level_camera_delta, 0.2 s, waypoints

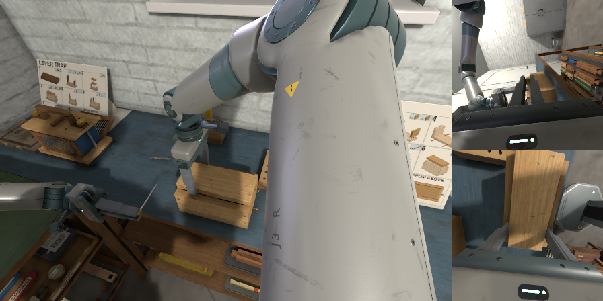R -103 525 423, 0 100 0, -30 0 -95, 94. L -270 541 311, 97 0 -25, 0 100 0, 12. Base. Camera 636, -3 70 71, 100 4 0

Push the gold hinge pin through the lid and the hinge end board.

R500501500500500500490 L550500488501500501488 B500500500
